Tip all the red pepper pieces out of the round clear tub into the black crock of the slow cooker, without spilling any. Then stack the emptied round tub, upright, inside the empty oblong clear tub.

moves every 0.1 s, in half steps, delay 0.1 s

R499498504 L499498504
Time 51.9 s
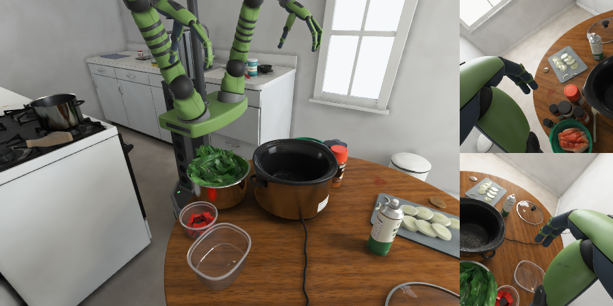C531 R472535432500600500581500441118t515472641i523610644m506610644e414493532 L564539506500600500419500559118t515527641i523390644m506390644e533496617

Rt500499500i500502499
Rt500493496i500509495m500505497
Rt500485491i500517489m500514492
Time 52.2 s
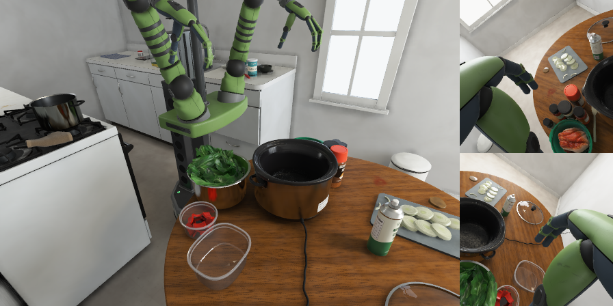C531 R472535433500600500581500441118t515470640i523613642m506611643e414493532 L564539506500600500419500559118t515527641i523390644m506390644e533496617

Rt500482487i500520485m500516489 L500498503
Rt500484487i500516488m500517487
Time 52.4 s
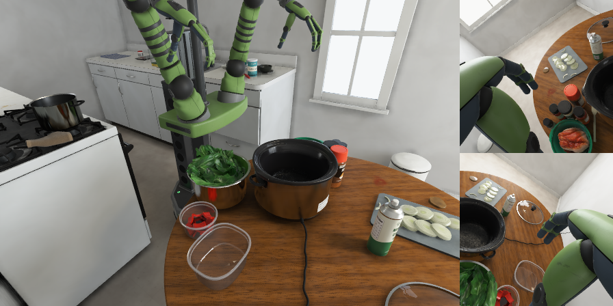C531 R472535433500600500581500441118t515456630i523629631m506624635e414493532 L564539506500600500419500559118t515527641i523390644m506390644e533496617

Ri500509493m500512490
hold
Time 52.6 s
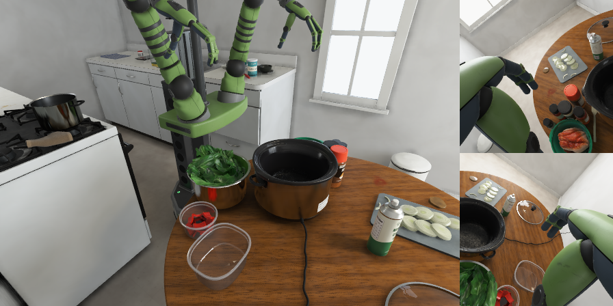C531 R472535433500600500581500441118t515451625i523634628m506631629e414493532 L564539506500600500419500559118t515527641i523390644m506390644e533496617

hold
R500500503i500499501m500500501
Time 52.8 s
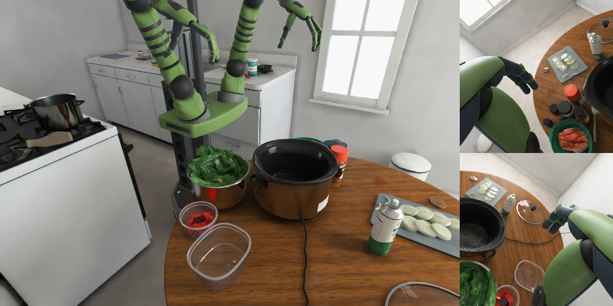C531 R472535433500600500581500441118t515450624i523634627m506634627e414493532 L564539506500600500419500559118t515527641i523390644m506390644e533496617

R500518494501496499500t500505506i500493506m500494506
R501542484504492496500t500511511i500488510m500488510
R499576472510484493500t500511510i500487510m500487510
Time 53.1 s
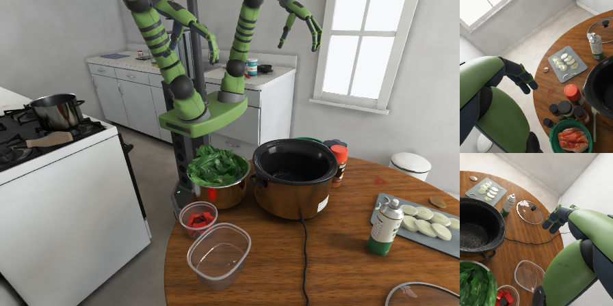C531 R472536432500600501581500442118t515452628i523631630m506631630e415493530 L564539506500600500419500559118t515527641i523390644m506390644e533496617

R501602462514480491500t500507505i500496502m500497501
R498622456514476491500t500511505i499485506m500489504
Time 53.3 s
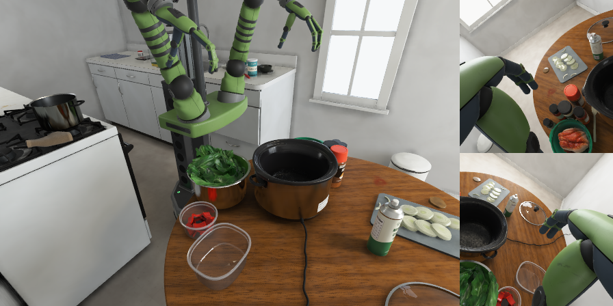C531 R472543430502600503584500445118t515464637i523622637m506622637e417494526 L564539506500600500419500559118t515527641i523390644m506390644e533496617

R498630453515476490500t500499499i500497502m500497502
R495632453515476493500t500499499
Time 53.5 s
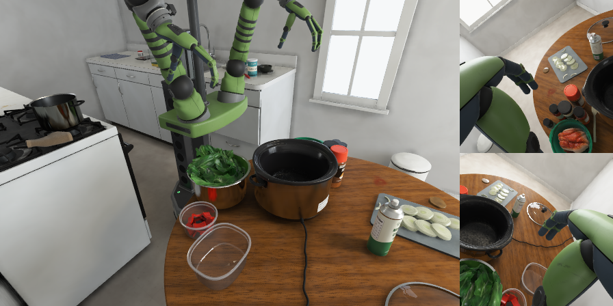C531 R472553426504600508587500451118t515468639i523617639m506619637e420495520 L564539506500600500419500559118t515527641i523390644m506390644e533496617

R493634455515476493500
R495634456515476493500
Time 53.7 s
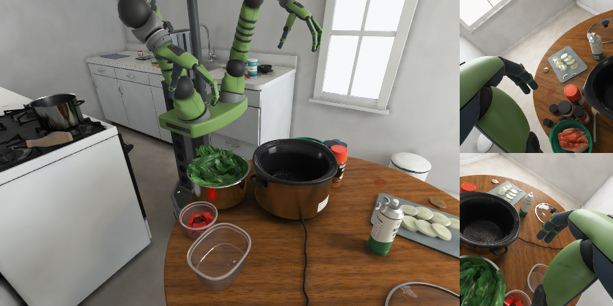C531 R472564422506599513590500457118t515465637i523618639m506618639e425497512 L564539506500600500419500559118t515527641i523390644m506390644e533496617

R493636458515476493500
R492636459517478494500
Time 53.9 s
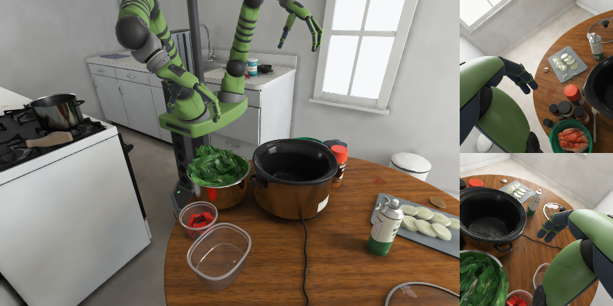C531 R472575419507598518593500464118t515464636i523619639m506619639e429501504 L564539506500600500419500559118t515527641i523390644m506390644e533496617

R494636461517478494500
R494638463517478494500
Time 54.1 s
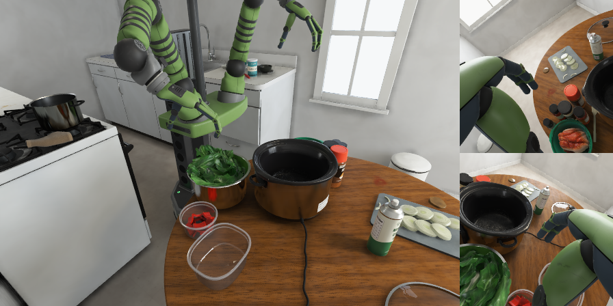C531 R471586415507597523595500469118t515464636i523619639m506619639e432507495 L564539506500600500419500559118t515527641i523390644m506390644e533496617

R495638465515476495500
R494638466515476495500
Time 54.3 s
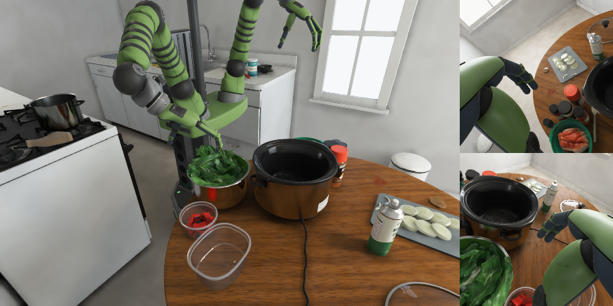C531 R471597412507596528597500476118t515464636i523619639m506619639e435514486 L564539506500600500419500559118t515527641i523390644m506390644e533495617

R492638468517476497500
R494640472517478497500
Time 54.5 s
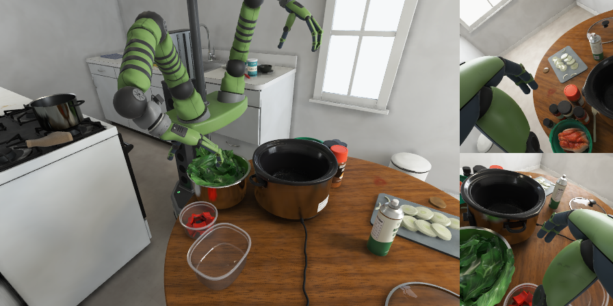C531 R470608410506594533598500482118t515464636i523619639m506619639e437523477 L564539506500600500419500559118t515527641i523390644m506390644e533495617

R494640475518478498500
R494640480517478500500
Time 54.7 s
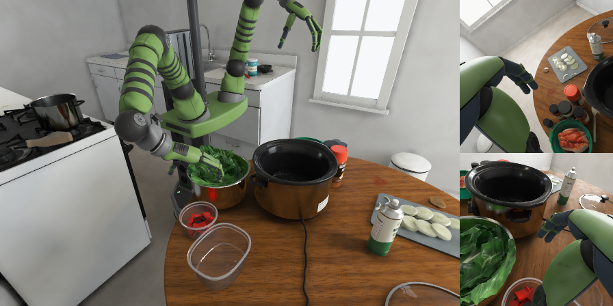C531 R470619407504592538599500489118t515464636i523619639m506619639e439534470 L564539506500600500419500559118t515527641i523390644m506390644e533495617

R497634486517478500500
R498612493514480500500
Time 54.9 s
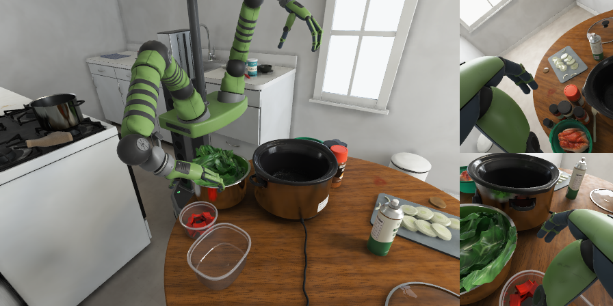C531 R469631406502590543600500495118t515464636i523619639m506619639e440545464 L564539506500600500419500559118t515527641i523390644m506390644e533495617

R499584499510484498500
R500548503
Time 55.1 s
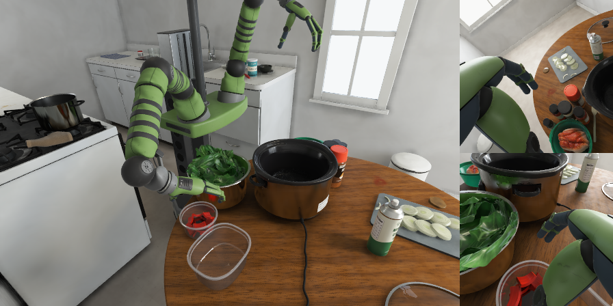C531 R469640405500588547600500501118t515464636i523619639m506619639e441554460 L564539506500600500419500559118t515527641i523390644m506390644e533495617

R499522504
hold
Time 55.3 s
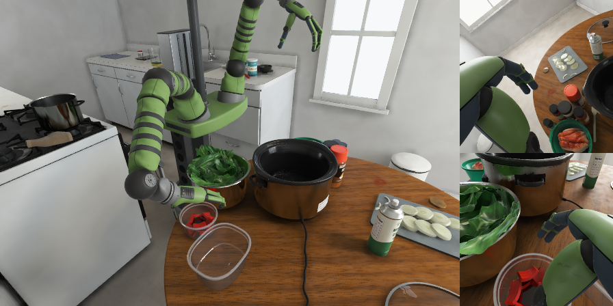C531 R469644405499588548600500504118t515464636i523619639m506619639e441557459 L564539506500600500419500559118t515527641i523390644m506390644e533495617

hold
hold
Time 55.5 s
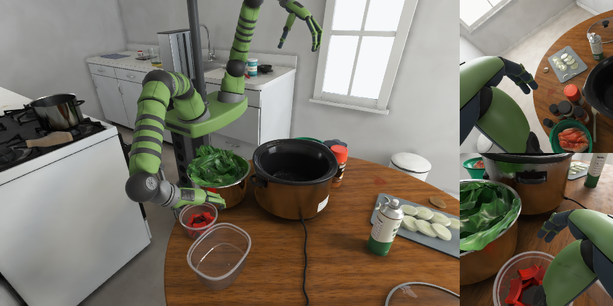C531 R469645405499588548600500504118t515464636i523619639m506619639e441557459 L564539506500600500419500559118t515527641i523390644m506390644e533495617

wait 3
R499494504
hold
hold
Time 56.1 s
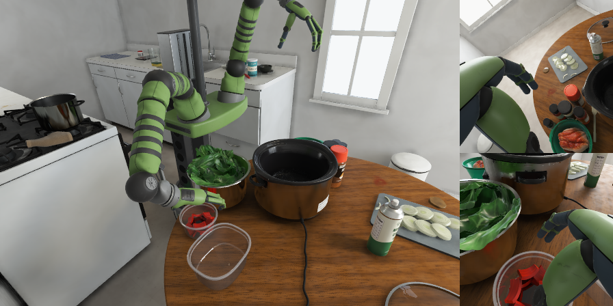C531 R469645405499588548600500504118t515464636i523619639m506619639e441557459 L564539506500600500419500559118t515527641i523390644m506390644e533495617

hold
hold
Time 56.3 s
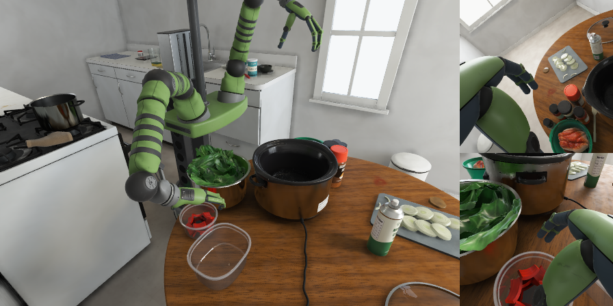C531 R469645405499588548600500504118t515464636i523619639m506619639e441557459 L564539506500600500419500559118t515527641i523390644m506390644e533495617

R500522503
R500546503
R499564501
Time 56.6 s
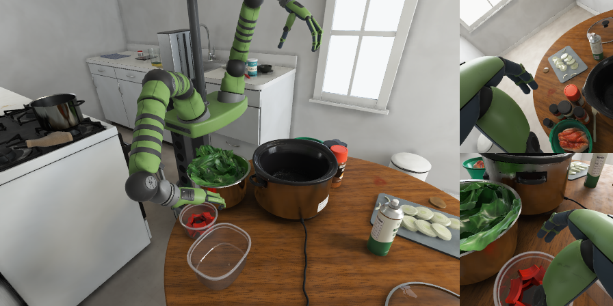C531 R469646405499588548600500504118t515464636i523619639m506619639e441559459 L564539506500600500419500559118t515527641i523390644m506390644e533495617

R499562501
R499542501
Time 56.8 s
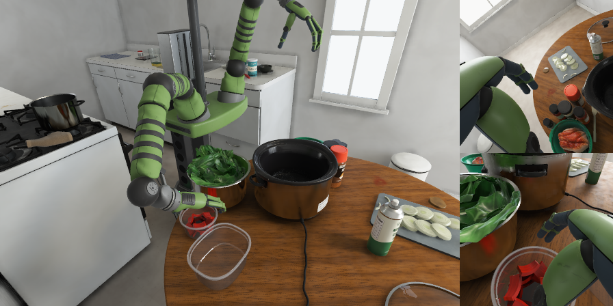C531 R469652405499588548600500504118t515464636i523619639m506619639e441562458 L564539506500600500419500559118t515527641i523390644m506390644e533495617

hold
hold
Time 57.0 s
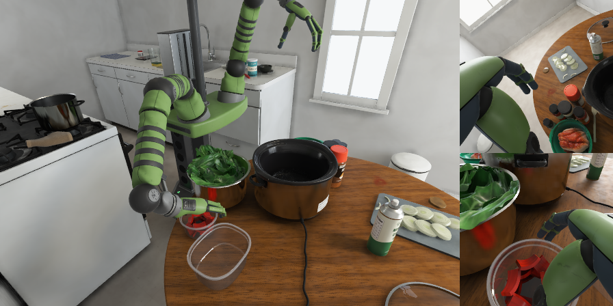C531 R469656405499588548600500504118t515464636i523619639m506619639e441564457 L564539506500600500419500559118t515527641i523390644m506390644e533495617

hold
R500498503
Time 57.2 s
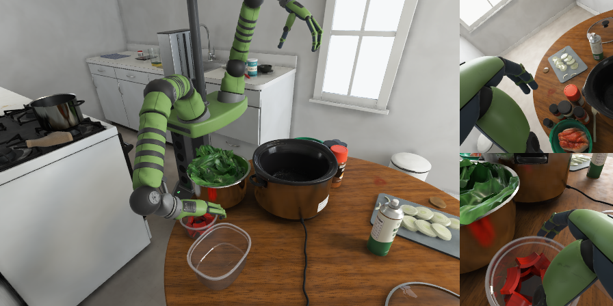C531 R469656405499588548600500504118t515464636i523619639m506619639e441564457 L564539506500600500419500559118t515527641i523390644m506390644e533495617

hold
Rt500504502i500494503m500494503
Rt500509505i500489505m500489505
Rt500509505i500488504m500488504
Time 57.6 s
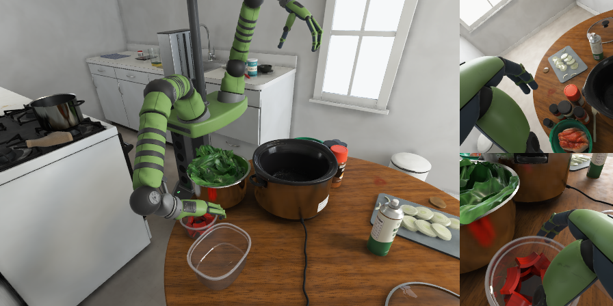C531 R469656405499588548600500504118t515470640i523611643m506611643e441564457 L564539506500600500419500559118t515527641i523390644m506390644e533495617

Rt500507503i500489502m500489502
Rt500502501i500502500m500502500
